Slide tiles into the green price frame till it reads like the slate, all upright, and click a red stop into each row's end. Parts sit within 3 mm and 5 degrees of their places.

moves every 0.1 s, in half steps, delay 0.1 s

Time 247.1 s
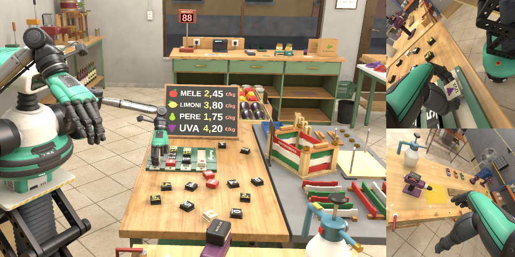C520 R440578455500600500582500443096t515488623i521606624m504606625r487607622l472604602e359584447 L460687651497600500501500600041t515480624i524424625m506424625r490458556l478458551e385622672

L501498519i500498500m500498500r500501506l500501504
L500498504r500501505l501502506
L499498497l501502503
Lr500500502l500500502
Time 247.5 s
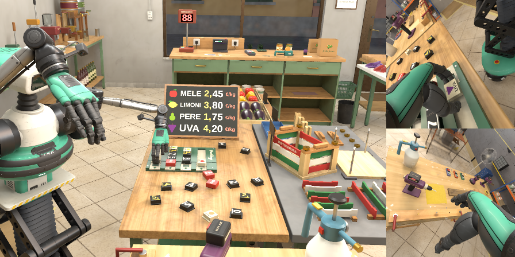C520 R440578455500600500582500443096t515488623i521606624m504606625r487607622l472604602e359584447 L460687654497600500501500600049t515485624i524421625m506421625r490460562l478460557e386622672

Lr500500502l500500502
Lr500500502
Lr500500502
L500498500r500500502
L500486500
L503472499500498500500
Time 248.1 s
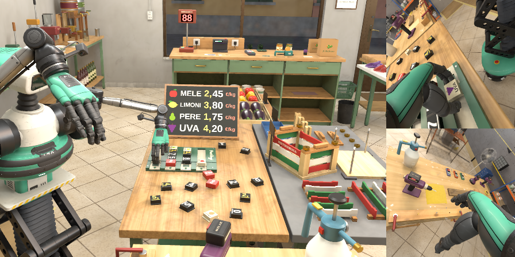C520 R440578455500600500582500443096t515488623i521606624m504606625r487607622l472604602e359584447 L460687654497600500501500600049t515485624i524421625m506421625r490460565l478460559e386621672

L512452495499488502500
L524438490500476504500t500502500i500498500m500498500
L553444479499464506500
L583460471498454508500e547496506
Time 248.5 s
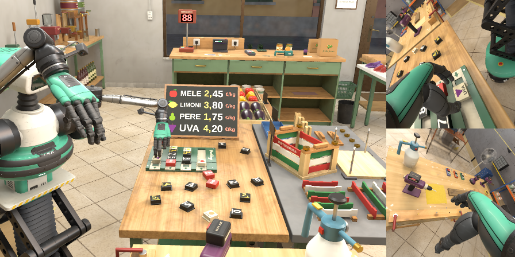C520 R440578455500600500582500443096t515488623i521606624m504606625r487607622l472604602e359584447 L463678653496600500492499600050t515485624i524421625m506421625r490460566l478460559e385619672

L598478468498450508500e557500504
L602490465496450507500
L603496463497448505500
L602496465495448504500
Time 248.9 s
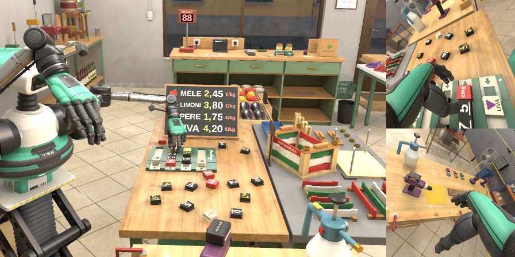C520 R440578455500600500582500443096t515488623i521606624m504606625r487607622l472604602e359584447 L482672646490599496458499591053t515487624i524419625m506419625r490460566l478460559e397618673

L602498465495448504500
L602500465495450504500
L602500465495450504500
L602500465495448502500
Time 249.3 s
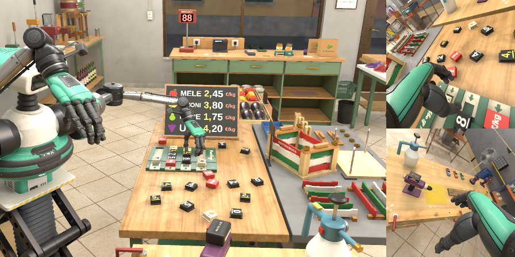C520 R440578455500600500582500443096t515488623i521606624m504606625r487607622l472604602e359584447 L504672638488599489427499569053t515487624i524419625m506419625r490460566l478460559e412615671

L600500464495448502500
L599500466493448501500
L599500466493448501500
L599500466493448501500
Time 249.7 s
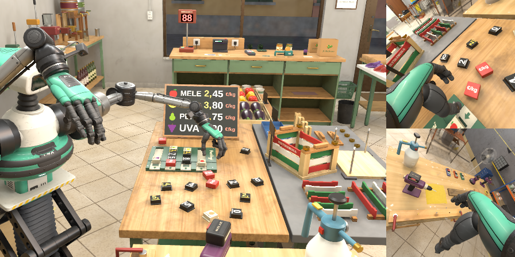C520 R440578455500600500582500443096t515488623i521606624m504606625r487607622l472604602e359584447 L526672630491598480407499536053t515487624i524419625m506419625r490460566l478460559e427614667

L600502464494450499500
L600504464494450499500
L599508466494448499500
L596514467495448497500
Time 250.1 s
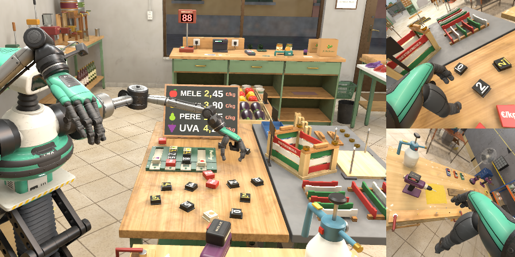C520 R440578455500600500582500443096t515488623i521606624m504606625r487607622l472604602e359584447 L548672622499596472400499500053t515487624i524419625m506419625r490460566l478460559e442615657

L584520469497454498500e564510430
L568524476497462496500
L547520485498472495500
L524518493499482497500
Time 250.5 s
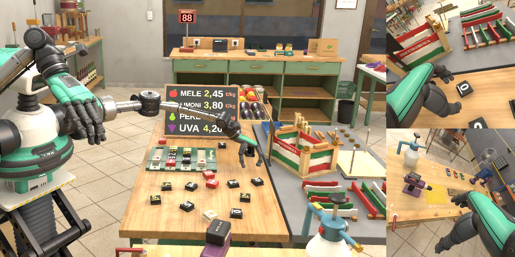C520 R440578455500600500582500443096t515488623i521606624m504606625r487607622l472604602e359584447 L566676615510595470406499467053t515487624i524419625m506419625r490460566l478460559e456618643

L510508499
hold
hold
L502500501
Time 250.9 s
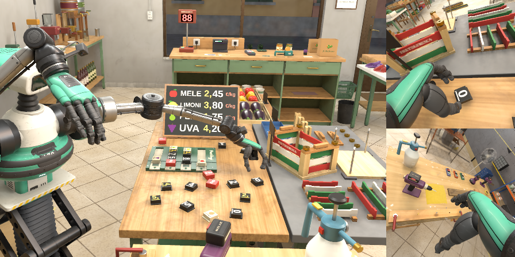C520 R440578455500600500582500443096t515488623i521606624m504606625r487607622l472604602e359584447 L570679614513594470408500460053t515487624i524419625m506419625r490460566l478460559e459619639

hold
L500500500
L499502497
L502518492
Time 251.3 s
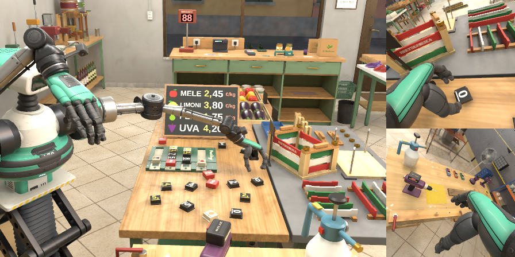C520 R440578455500600500582500443096t515488623i521606624m504606625r487607622l472604602e359584447 L570679614513595470408500460053t515487624i524419625m506419625r490460566l478460559e459619639

L507534483
L508544482
L506544485t500497500i500503500m500502500
L502536492t500491500i500508500m500508500
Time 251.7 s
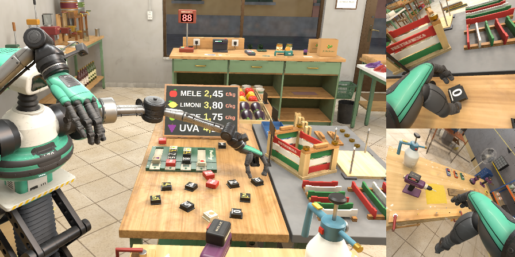C520 R440578455500600500582500443096t515488623i521606624m504606625r487607622l472604602e359584447 L571686611513595470408500460053t515487624i524419625m506419625r490460566l478460559e461622635

L501522498t500498500i500501500m500502500
L499510502t500493500i500502500m500502500r500500499l501500500
L500504500t500499500i500502500m500502500r500499500
L500502500t500497500i500505500m500504500
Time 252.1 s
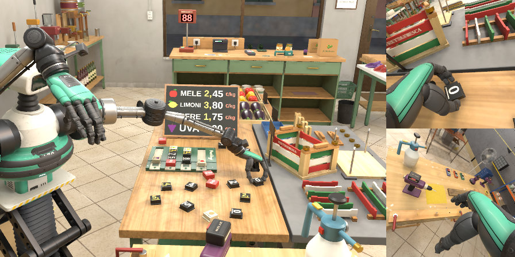C520 R440578455500600500582500443096t515488623i521606624m504606625r487607622l472604602e359584447 L571691611513594470408500460042t515480624i524424625m506423625r490460566l479460559e462624633

Lt500497500i500505500m500504500r500500501
Lt499500500i500504500m500504500
Lt500496500i500502500m500501500
L499498502t501487498i499505499m500504499r500500497l500500498
L499488502t502479495i499508498m500507498
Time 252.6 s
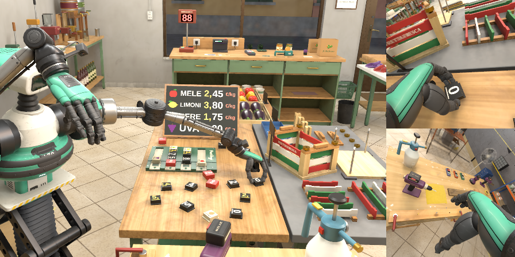C520 R440578455500600500582500443096t515488623i521606624m504606625r487607622l472604602e359584447 L571691611513595470408500460038t515480624i524428626m506427625r490460566l479460559e462624633

L498472499500498500500t502479494i499510497m499509497r500500497l500500497
L493452501500492500500t502479495i499512498m499511497r500500497
L481436505500484500500r500500497l501499498
L455438514500474500500i499512498r500500497l501499498
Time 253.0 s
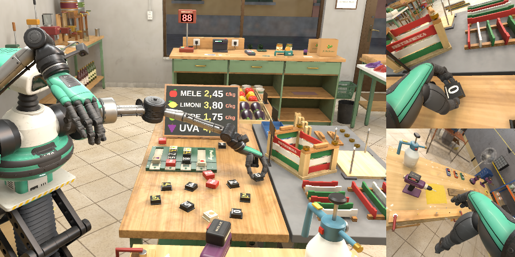C520 R440578455500600500582500443096t515488623i521606624m504606625r487607622l472604602e359584447 L570684611514595471410500456035t515477624i524428625m506427625r490460562l479460556e461622635

L432450524499468502500r500500497l500499498
L417468529499464502500t501480495i499510497m500509497l500500498
L410482530499464502500t501482496i499510498m500508498r500499497l500500498
L407494531501464503500i499509498l500499498
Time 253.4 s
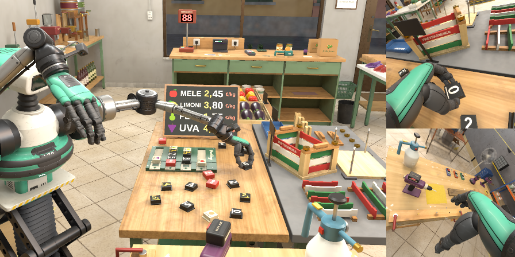C520 R440578455500600500582500443096t515488623i521606624m504606625r487607622l472604602e359584447 L556674616522594475424501436035t515478624i524428625m506428625r490460559l479459553e452617648

L406500532501464503500
L406502530499464502500r500499499l500499499
L406502530499464502500
L407502531501464503500
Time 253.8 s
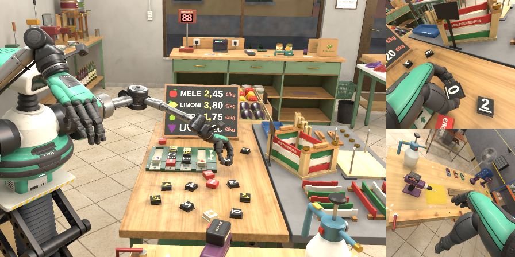C520 R440578455500600500582500443096t515488623i521606624m504606625r487607622l472604602e359584447 L536673623528594482444501417035t515478624i524428625m506428625r490459557l478458551e440615659

L407502531500464504500t501483496r499499499e456500530
L407504531500464504500
L407508531499464502500r500498499
L407516531501464503500
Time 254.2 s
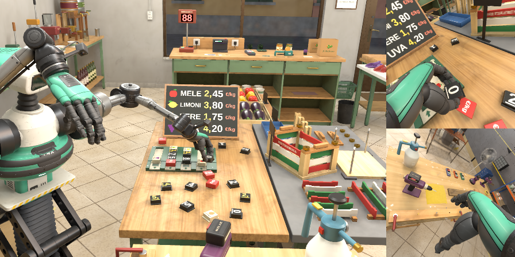C520 R440578455500600500582500443096t515488623i521606624m504606625r487607622l472604602e359584447 L517674630532594490468501405035t515478624i524428625m506428625r490458556l478458551e430615665

L411518528500466504500
L422524525500468504500
L438528520499474502500
L458526513499482502500
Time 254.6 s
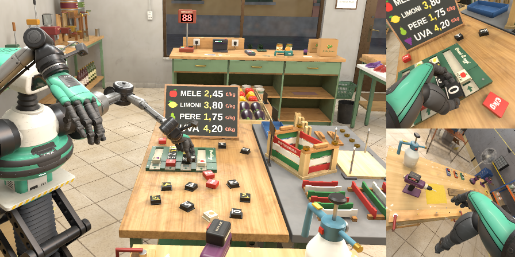C520 R440578455500600500582500443096t515488623i521606624m504606625r487607622l472604602e359584447 L499677636533594497491500400035t515478624i524428625m506428625r490457556l478458551e422614669

L475518509501488503500
L488510505
hold
hold
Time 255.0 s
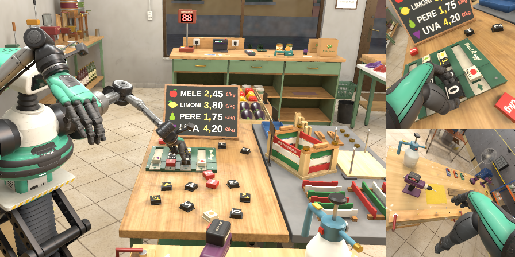C520 R440578455500600500582500443096t515488623i521606624m504606625r487607622l472604602e359584447 L494681638533595500499500400035t515478624i524428625m506428625r490457556l478458551e420613669

hold
L501516503499498493500
L502532505501496487500e499504502
L500528504501498489500e504506497
L500514500e503502499
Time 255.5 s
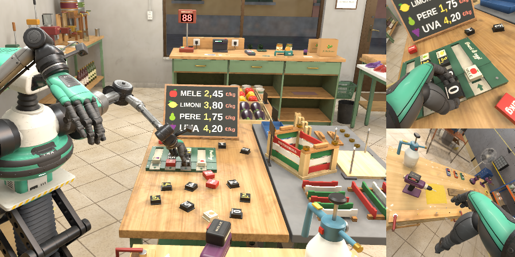C520 R440578455500600500582500443096t515488623i521606624m504606625r487607622l472604602e359584447 L495684638537593501500501400035t515478624i524428625m506428625r490457556l478458551e420613669

L496508500499500502500e500502500
L493508501499500506500
L495508504499500513500
L501510507497498517500t501487497i499507499m499506498
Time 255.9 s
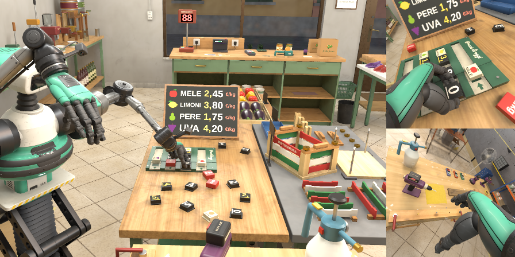C520 R440578455500600500582500443096t515488623i521606624m504606625r487607622l472604602e359584447 L494686638538593501500501400035t515478624i524428625m507428625r490457556l478458551e421614669

L504510514498498512500t500495499i500502499m500502499
L505510524t499500500i500499500m500499500
L504508539t500501500i500498500m500497501
L501508551i500497500m500496501
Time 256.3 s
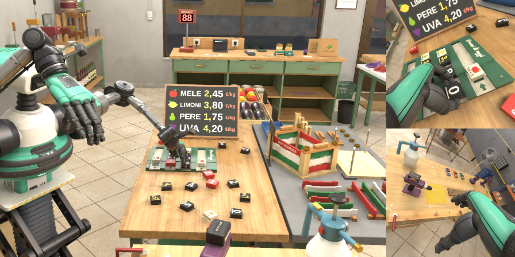C520 R440578455500600500582500443096t515488623i521606624m504606625r487607622l472604602e359584447 L494686641530595502501502400037t515480624i524428625m507429624r490457556l478458551e422614669

L501506544t500501500i500497500m500496501
L502502526t500505500i500494500m500494500r500501501l500501501
L499498506i500496500m499495500r500501502l500500503
L498498499t500503500m499492501r500502506l500501504
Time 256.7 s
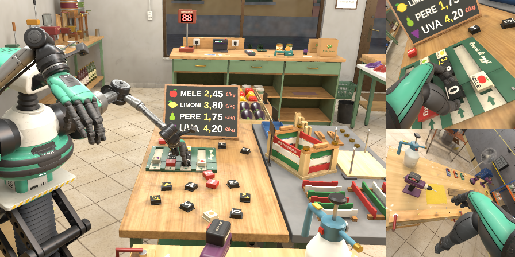C520 R440578456500600500582500443096t515488623i521606624m504606625r487607622l472604602e359584447 L495687649530596501501501400042t515482625i524424625m507427625r490457556l478458551e417613670

Lm499491501r500501504l501502506
Lm499492501r500502506
Lm499492501r500501505l500500502
Lr500501503l500500502
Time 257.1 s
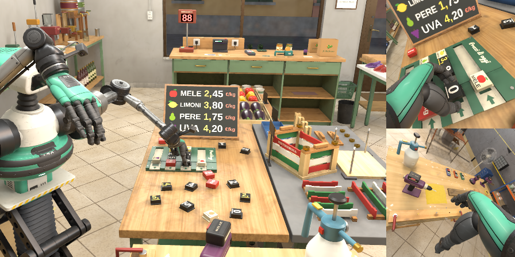C520 R440578455500600500582500443096t515488623i521606624m504606625r487607622l472604602e359584447 L495687648530595501501501400048t515485625i524422625m506423625r490459562l479460558e417613670

L498498503m500491500r500500502
L497486505m500491500
L500472504500502500500
L508452493499514502500m500498500l500501500
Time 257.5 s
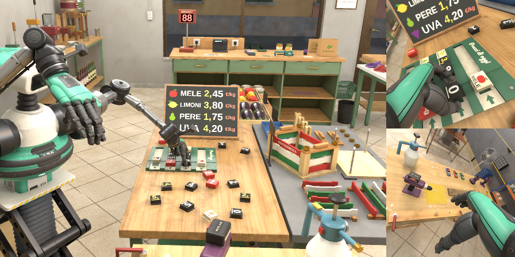C520 R440578455500600500582500443096t515488623i521606624m504606625r487607622l472604602e359584447 L495686648530595501501501400051t515485625i524422625m506418625r490460566l478460559e416613670

L520440477500526504500t500502500i500498500m500503500
L540448453501538507500m500504500
L559464435502548508500e538508489
L570480424502554508500e554512482
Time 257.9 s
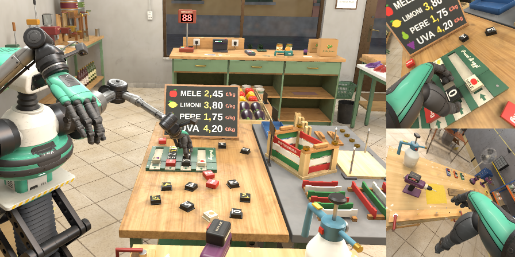C520 R440578456500600500582500443096t515488623i521606624m504606625r487607622l472604602e359584447 L499675643526596496483501401053t515487625i524420625m506417625r490460566l478461559e416612671

L572490421502554508500
L573494419503554506500m500501500
L570498420505554507500
L568498419506552506500
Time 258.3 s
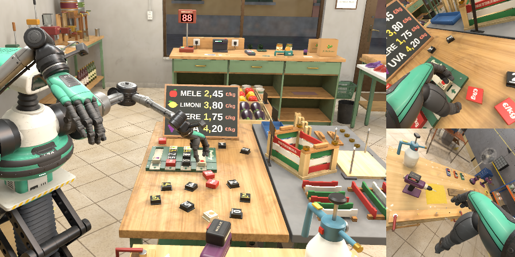C520 R440578456500600500582500443096t515488623i521606624m504606625r487607622l472604602e359584447 L514673626517598489446500416053t515487625i524420625m506419625r490460566l478461559e428614666

L571498418507552504500
L571498418507554504500
L571498418507554504500
L571500418507552504500
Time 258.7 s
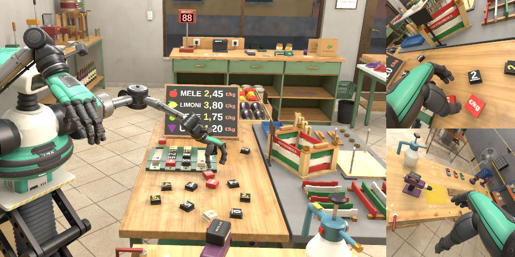C520 R440578455500600500582500443096t515488623i521606624m504606625r487607622l472604602e359584447 L529672608507599490417500444053t515487625i524420625m506419625r490460566l478461559e442615658

L571504418508552502500
L569508417509554500500
L568512419507552499500e551506432
L560518430507546499500e542502437
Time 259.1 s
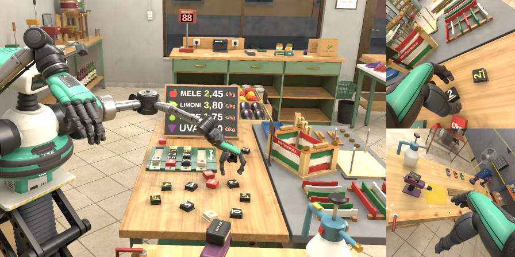C520 R440578455500600500582500443096t515488623i521606624m504606625r487607622l472604602e359584447 L544673591500600495402499481053t515487625i524420625m506419625r490460566l478461559e455618645

L547522444506538497500
L533520461505526496500
L519514478502516497500
L507508492501508498500
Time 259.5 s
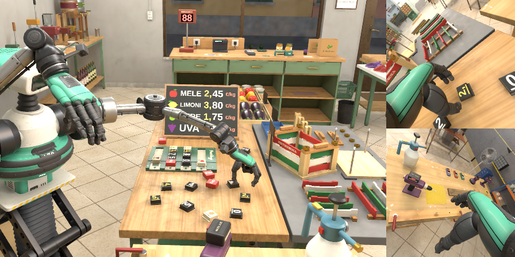C520 R440578455500600500582500443096t515488623i521606624m504606625r487607622l472604602e359584447 L554678578500600500400500509053t515487625i524420625m506419625r490460566l478461559e462619632

hold
L499502502
hold
hold
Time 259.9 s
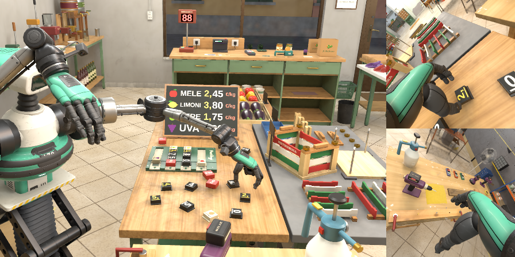C520 R440578455500600500582500443096t515488623i521606624m504606625r487607622l472604602e359584447 L555679577500600500401500513053t515487625i524420625m506419625r490460566l478461559e463619631

hold
L498516499
L498534499
L498544499
